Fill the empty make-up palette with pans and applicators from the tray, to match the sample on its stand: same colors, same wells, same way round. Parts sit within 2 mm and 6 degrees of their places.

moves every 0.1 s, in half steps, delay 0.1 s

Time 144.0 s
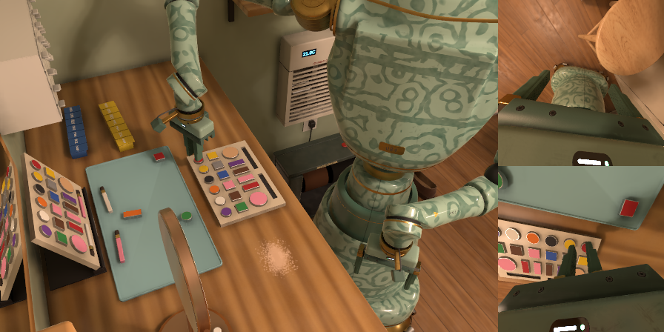C544 R462700459501600500419500559019e464609521 L584744400501600499407501536110e649688431

R410496451500454502500
R410498451500454502500
R410502453500452502500
R410506451500452502500
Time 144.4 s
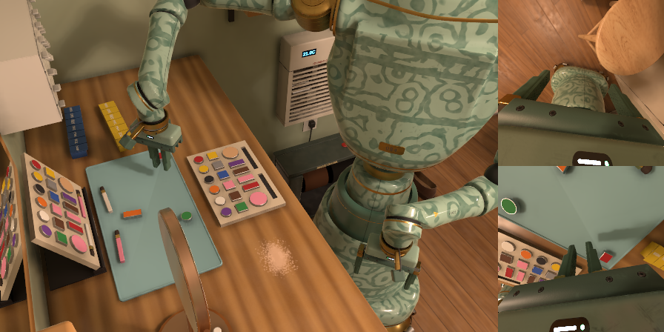C544 R443700448501600500404501528019e461618511 L584744400501600499407501536110e649688431

R410508451500454502500
R412512453500454502500
R418516458500452504500e500536420
R433518465500452504500
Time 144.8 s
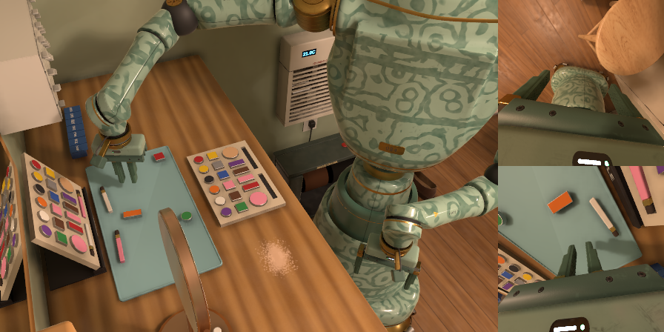C544 R424702438502600500400502493019e461627494 L583744400501600499407501536110e649688431

R452516475500454504500
R469514485500458504500
R483508492500466504500
R492504497500478502500
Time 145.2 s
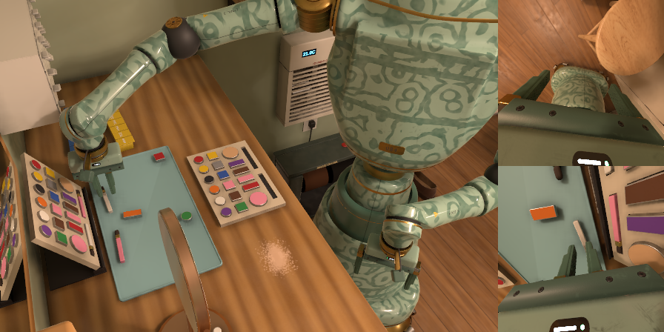C544 R415705433501600500408501462019e462631484 L583744400501600499407501536110e649688431

R498502500500488502500
hold
hold
R500508502500498500500
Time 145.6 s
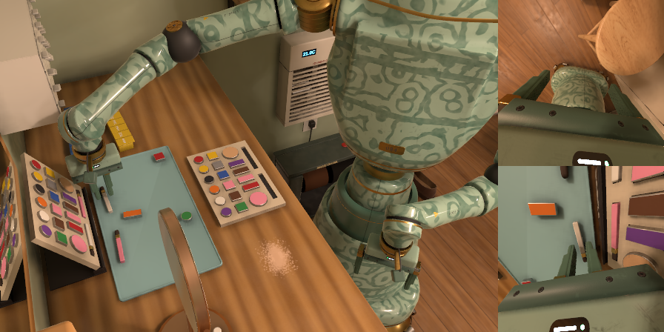C544 R415706432500600500411500454019e462631484 L584744400501600499407501536110e649688431

R500516502
R500518500500498500500
R500514500
R502508500
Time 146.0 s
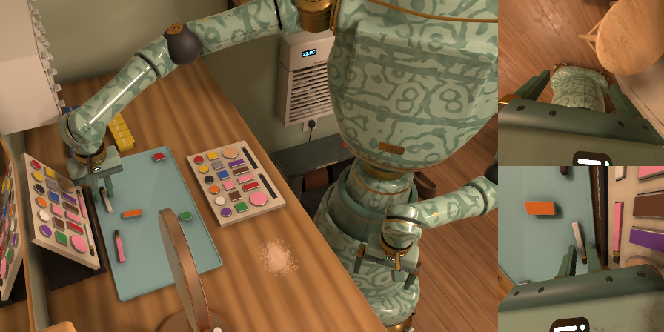C544 R414709433500600500412500453019e463633483 L583744400501600499407501536110e649688431

R502502500500500500490
hold
hold
R500500500500500500497
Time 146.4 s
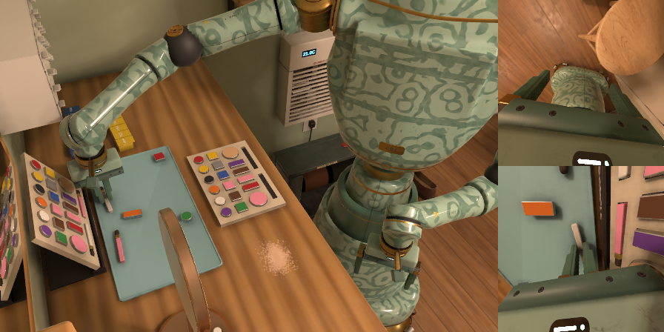C544 R415710433500600500412500453009e463633482 L583744400501600499407501536110e649688431

hold
hold
R500496500
R500486500
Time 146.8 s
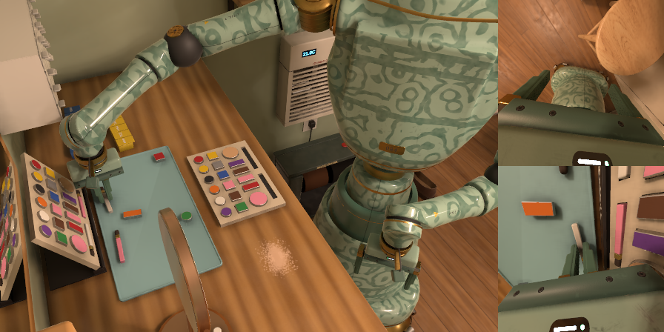C544 R414710432500600500412500453009e463633482 L583744400501600499407501536110e649688431

R504474502500496500500
R522474504500480500500
R544478506500458500500
R567482509500442500500
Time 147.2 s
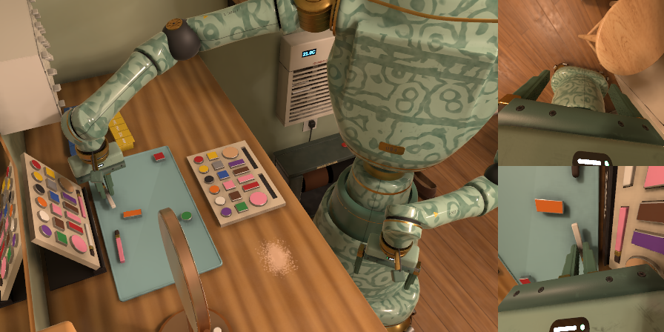C544 R419705433500600500420500440009e461630489 L583744400501600499407501536110e649688431

R585482510500432500500
R593484511500428498500
R595486511500426498500
R597490512500426498500
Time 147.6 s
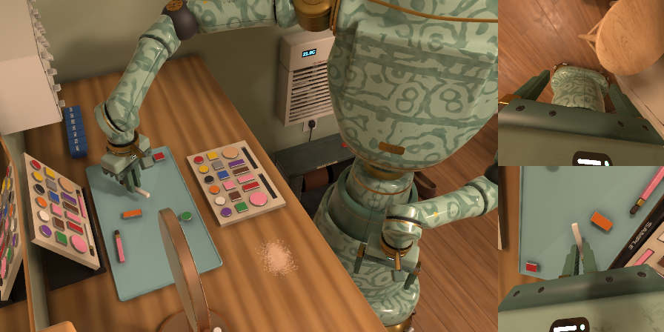C544 R438701435499600500460499408009e461625501 L584744400501600499407501536110e649688431

R597492512500426498500
R595494511502426496500
R595496511502426498500
R598498510500426498500
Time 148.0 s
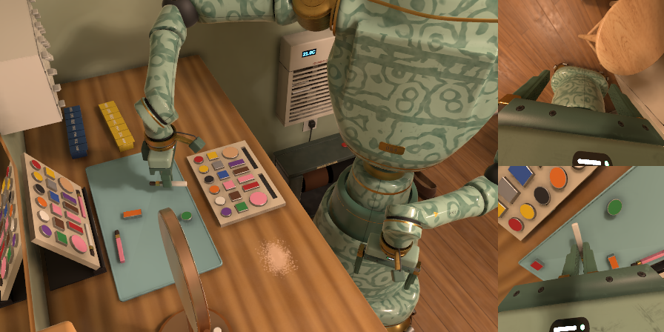C544 R458700438499600500514500401009e461621507 L584744400501600499407501536110e648688431

R597498512500426498500
R595500511500426498500
R595502511500426498500
R597504512502426498500
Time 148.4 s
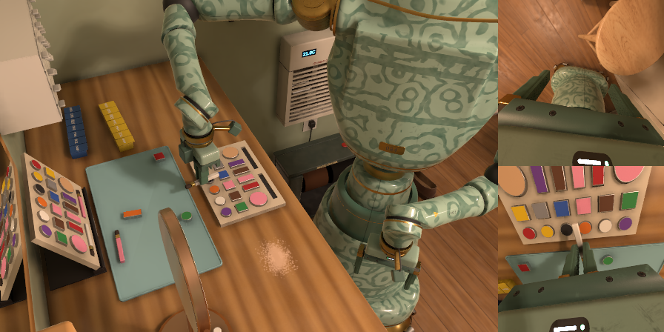C544 R478700441499600500564500423009e461622508 L584744400501600499407501536110e648688431

R595506511502428498500
R593508511500428498500e501522474
R594510509500428498500
R588512509500428498500
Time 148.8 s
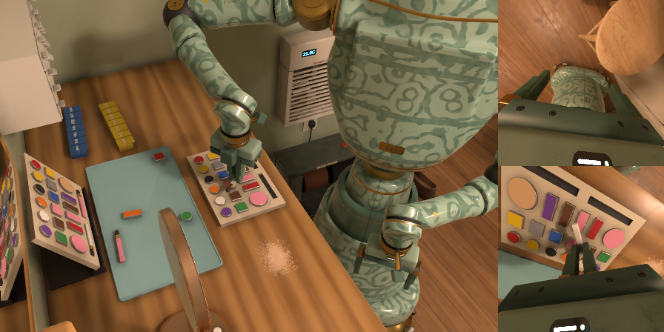C544 R499702443499600500595501467009e461627502 L583744400501600499407501536110e648687431

R579516510500428498500
R562516508500428498500
R544514506500430498500
R524508502500442498500
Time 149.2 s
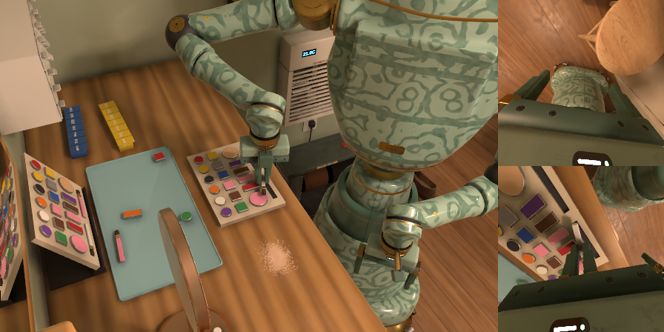C544 R512705445500600500598500520009e463635496 L584744400501600499407501536110e649687431

R512504501500456500500
R504502500500476500500
R500500502500490500500
hold
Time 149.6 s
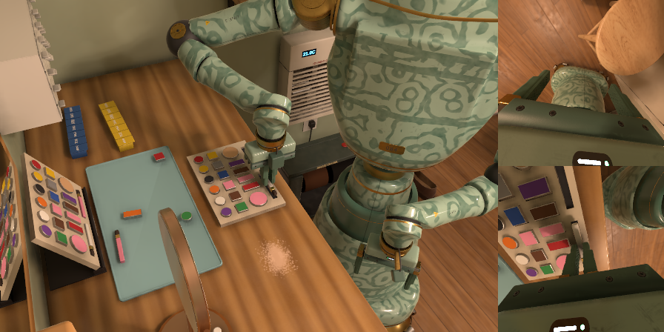C544 R513706445500600500591500541009e463636495 L584744400501600499407501536110e649687431

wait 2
R500502500
R500506500
R500510500
R500510500
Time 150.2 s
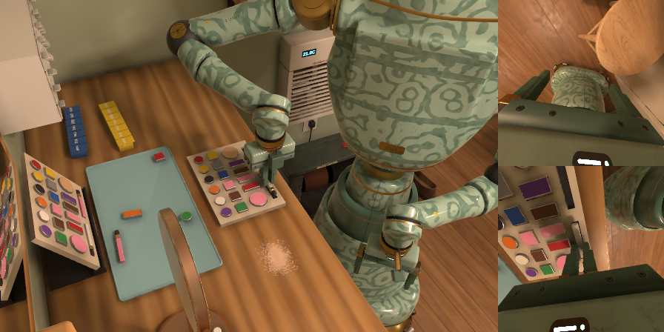C544 R513707445500600500591500541009e463637495 L584744400501600499407501536110e649687431

R502510500
R502508500
R500506500
hold
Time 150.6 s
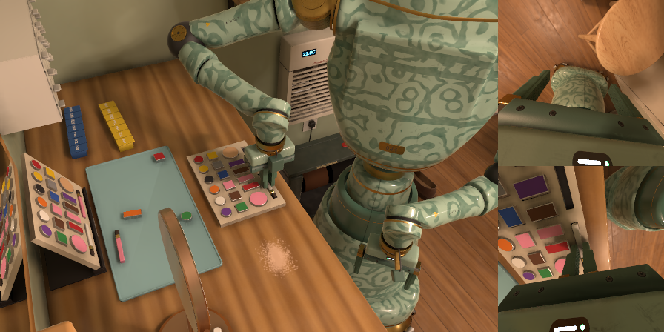C544 R513709445500600500591500541009e464638495 L584744400501600499407501536110e649687431

R500502502
hold
hold
R500500500500500500500
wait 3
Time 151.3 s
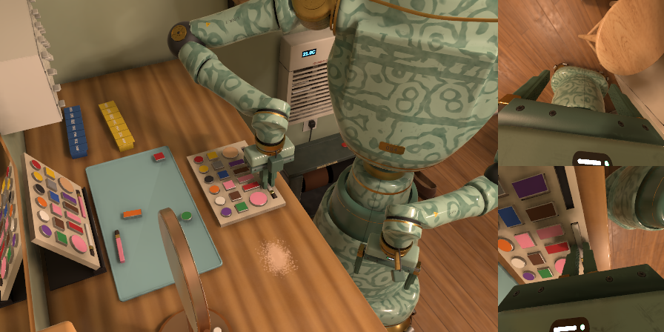C544 R513709445500600499591500541009e464638496 L584744400501600499407501536110e649687431

R500500500500500500503
hold
R500494502
R500484502502500500500
R496476498502508500500
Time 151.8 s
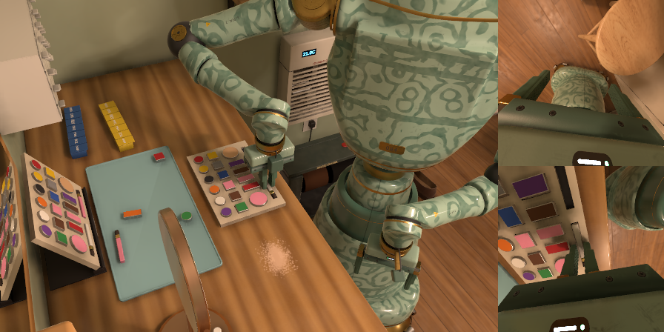C544 R513708445500600500591500541012e463637496 L584744400501600499407501536110e649687431

R485472490500526500500
R470472483500544500500
R450474475500558502500
R439474468500566502507
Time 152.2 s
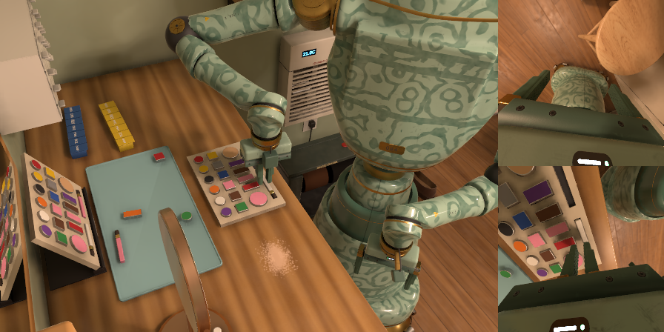C544 R509703442500600500598500519012e462632497 L584744400501600499407501536110e649687431

R435478463500568500500
R433484463500568500500
R431488463500568500500
R431490463500568502500
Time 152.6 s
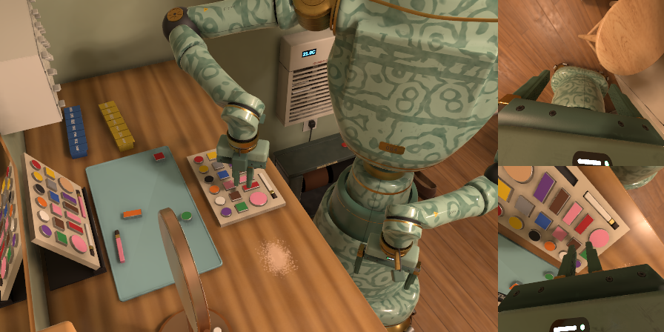C544 R494699434500600500595500469019e461629497 L584744400501600499407501536110e649687431

R431494463500568502500
R433498463500568502500
R437500466500568502500
R447502471500562502500
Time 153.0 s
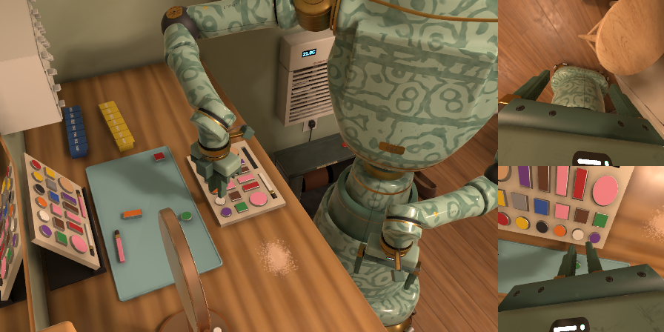C544 R480698426500600501567500426019e461629494 L584744400501600499407501536110e649687431

R460502478498550502500
R471502485498536502500
R487502493500518500500
R496502498500506500500
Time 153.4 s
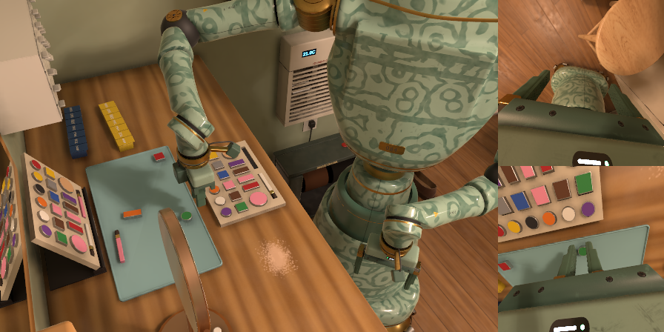C544 R472698422500600500539500408019e461629492 L584744400501600499407501536110e649687431

R500500500
hold
hold
hold
R500508500e500512500 L502508500e500508500
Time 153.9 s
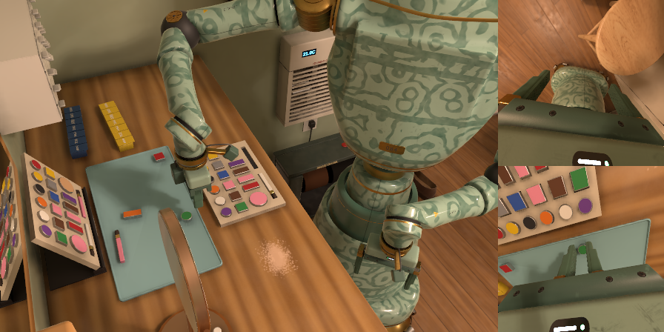C544 R472699422500600500538500407019e461629492 L584744400501600499407501536110e649687431

R500520500e500530500 L502520502e500520500
R502528500e500542500 L502528502e500530498
R502522500e500536502 L500522500e500528498
Re502522502
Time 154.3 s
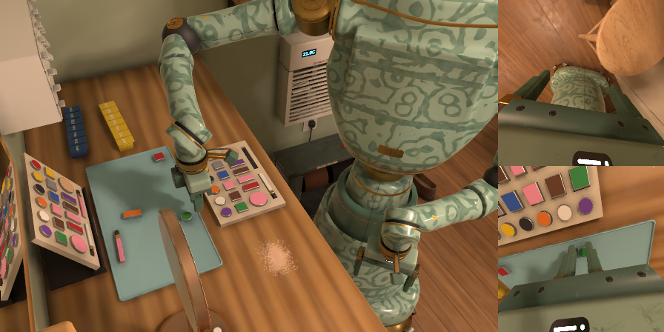C544 R472703422500600500538500407019e461637493 L584748400501600499407501536110e649693431

hold
L500498500
hold
hold
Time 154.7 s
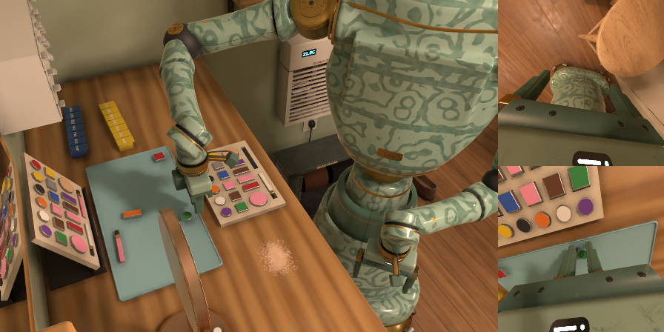C544 R472703422500600500538500407019e461637493 L584749400501600499407501536110e649693430

R483492490500520500500
R462486480500542502500
R441484468500556502500
R428488459500564500500
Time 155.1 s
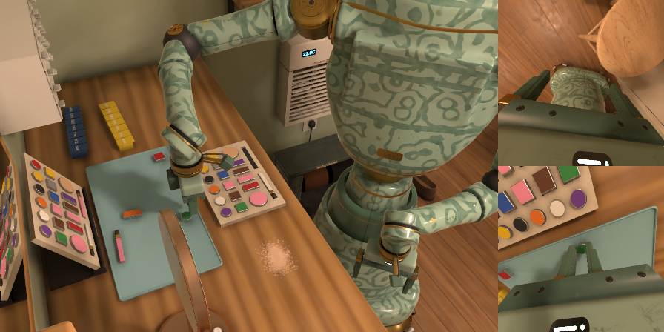C544 R466702419500600500518500402019e461638490 L584749400501600499407501536110e649693430

R420492456500568500500
R418498456500568502500
R418502456500568502500
R420506456498568502500
